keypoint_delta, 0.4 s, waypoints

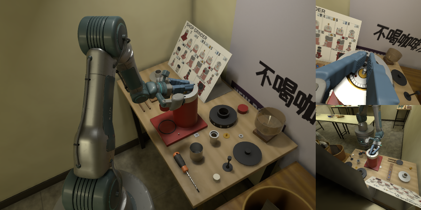R 71 746 803, 88 31 37, 39 -1 -92, 7. Base. Camera 980, -7 73 68, 100 10 0

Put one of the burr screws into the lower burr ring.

R501500499497501506501501497
